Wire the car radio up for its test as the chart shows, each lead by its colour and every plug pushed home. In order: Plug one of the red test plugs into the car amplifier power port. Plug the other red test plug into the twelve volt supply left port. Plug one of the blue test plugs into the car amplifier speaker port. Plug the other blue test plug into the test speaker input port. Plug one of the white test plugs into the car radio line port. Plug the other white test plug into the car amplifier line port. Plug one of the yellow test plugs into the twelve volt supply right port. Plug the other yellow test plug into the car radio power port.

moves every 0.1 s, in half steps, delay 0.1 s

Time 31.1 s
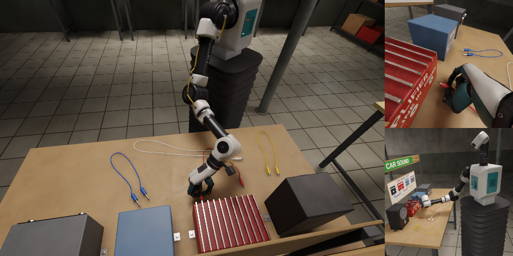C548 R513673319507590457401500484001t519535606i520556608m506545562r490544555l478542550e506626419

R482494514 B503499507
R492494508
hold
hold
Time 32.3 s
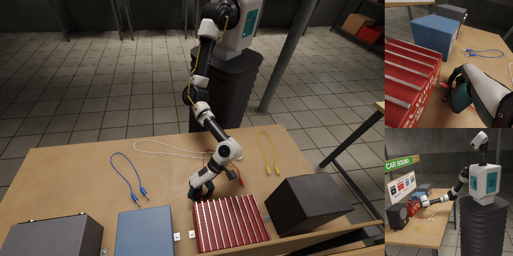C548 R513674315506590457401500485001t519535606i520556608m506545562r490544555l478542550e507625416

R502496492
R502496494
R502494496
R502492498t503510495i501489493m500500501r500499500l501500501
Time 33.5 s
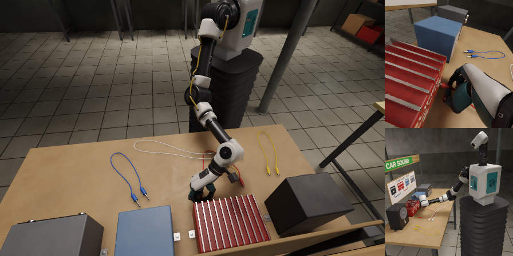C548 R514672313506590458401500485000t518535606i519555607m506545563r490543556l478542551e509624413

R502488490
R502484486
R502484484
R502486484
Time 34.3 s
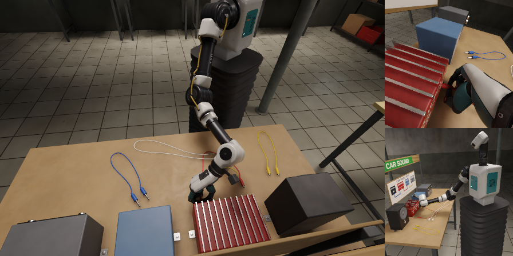C548 R513672311506591458401500485000t516535606i519556608m506545563r490543556l478542551e510623412

R506490492
R506490492
R504492490
hold
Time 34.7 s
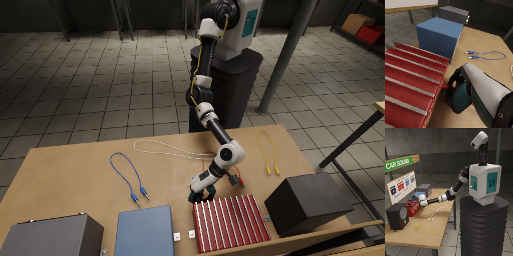C548 R514672311506591458401500486000t516535606i519556608m506545563r490543556l478542551e511623412

R502492490
hold
R500490490
R500490488
R500488488
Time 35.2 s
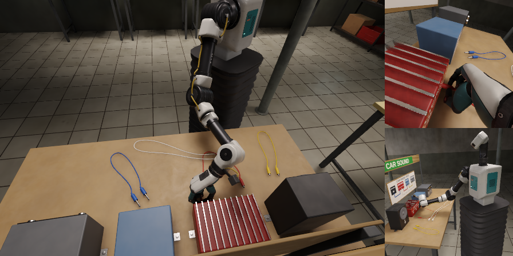C548 R514672311506590458401500486000t516535606i519556608m506545563r490543556l478542551e511623412

hold
R500490496
R500492502
R500494506
R500494508
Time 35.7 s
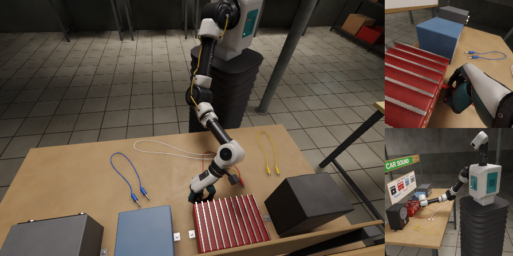C548 R514672311506590458401500485000t516535606i519555608m506545563r490543556l478542551e510624412

hold
hold
hold
Rt503511494i502489494
R500490504t499500500i500499500
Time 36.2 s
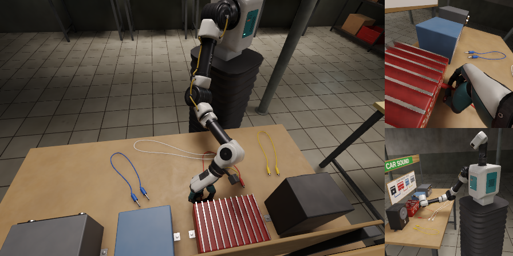C548 R514672311506590458401500485001t518535606i519555608m506545563r490543556l478542551e509624413

R500488504t500498500i500502500
R500488504t499495501i499504499
R498478510t499490499i498512499m500499503r500499502l500499501
R502464516t499488500i498515500m500499506r500498506l501498505
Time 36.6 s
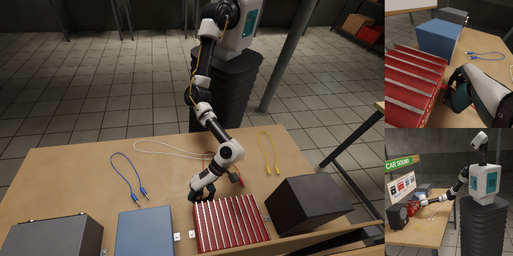C548 R513670312506590457401500485006t517531607i519558608m506545563r490543556l478542551e509624413

R520448532500498500500t499493499i498511500r500499504l500499503
R545440548500496500500t500497500m500500506r500497504l501498505
R577456563500494500500m500500505r500499505l500499504
R601480567498494500500m500499505
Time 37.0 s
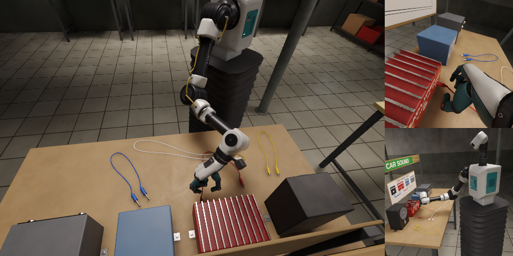C548 R519660319507590457401500484021t517522606i517572608m506544570r490540561l479540556e504624415

R613502567498494500500
R617512565500494500500r500500502l500500501
R613524561500494500500
R603534557500494500500
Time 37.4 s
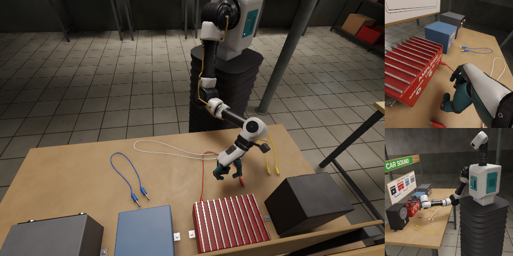C548 R542661333509590457402500479021t517522606i517572608m506543574r490540565l478539559e519633425

R574546543l501500501
R544548524498496498500
R518534512
R506514506
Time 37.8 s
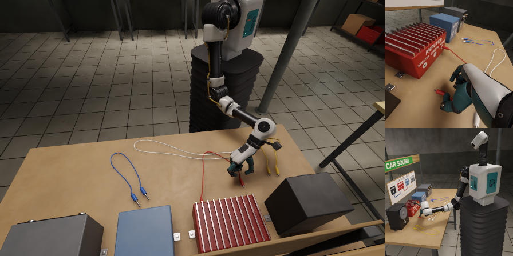C548 R556671340510589457403500476021t517522606i517572608m506543574r490540566l479539560e533636434

hold
hold
hold
R506516490t500505500i500495500
R510534480
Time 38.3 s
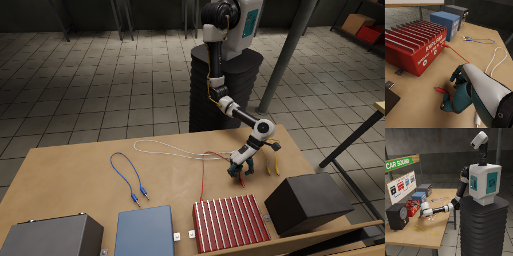C548 R556672340511589456403500476021t517522606i517572608m506543574r490540566l479539560e533636435

R508538484i500495500
R502530494i501495500
R500520502i501495500
R500508504t501502500i501495500
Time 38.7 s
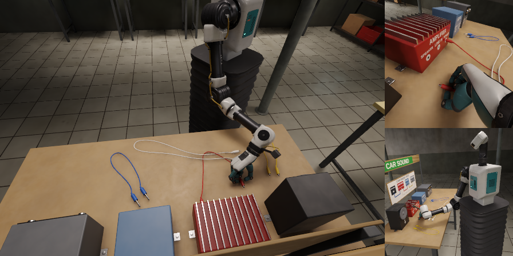C548 R557679337511589457403500476013t517527606i517566608m506543574r490540566l479539560e535635433

R500502504t500503500i500495500
R500502502502500500500t500504500i500495500
Ri500495500
Rt500504500i501495500
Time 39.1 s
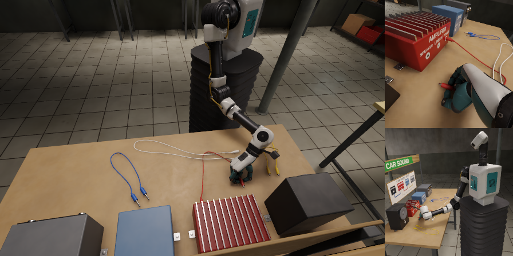C548 R557680337511589456403500476007t518530606i518560608m506543574r490540566l479539560e535635433

Rt500504500i501496500
Rt500501500i500500501
Rt500502499i500498499m500500499r500501499l500500499
Rt500506497i501494496m500500497r500500497l500500497
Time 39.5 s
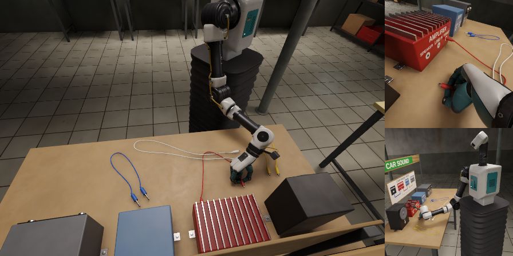C548 R557680337511590457403500476003t518532606i519556608m506543574r490540566l479539560e535635433

Rt500508496i501492495
Rm500500497r500500497
Rt501508497i502491496m500500497r500500497l501500498
Rm500500497l501501498
